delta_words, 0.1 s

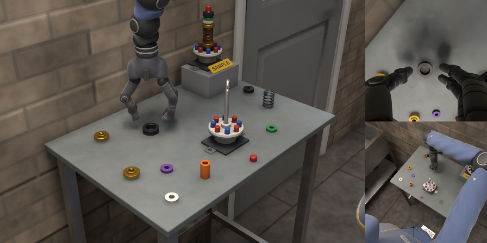R -95 631 1148, 2 100 0, 100 -2 -2, 62, tips 0 -44 177, 15 41 178, -15 41 178. Camera 686, 0 50 87, 100 1 0

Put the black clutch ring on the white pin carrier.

R left 2 down 2 near 1 tipaway 0 close 1t500500500i500500500m500500500
